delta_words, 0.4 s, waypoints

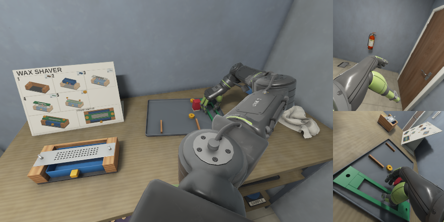R 229 483 595, -1 100 0, -99 -1 -15, 33, tips 15 23 125, 24 71 126, 6 70 125, -10 40 66, -22 39 60. L -508 28 -149, -58 52 63, 80 20 57, 96, tips 15 12 123, 21 -106 124, 4 -106 125, -13 -107 122, -28 -104 102. Base. Head -67 40. Camera 522, 0 64 77, 100 0 0

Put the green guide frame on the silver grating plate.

R left 2 tipaway 0t500500500i500499500m500500500r500500500l500500500 L down 1 tipaway 0 B500500500
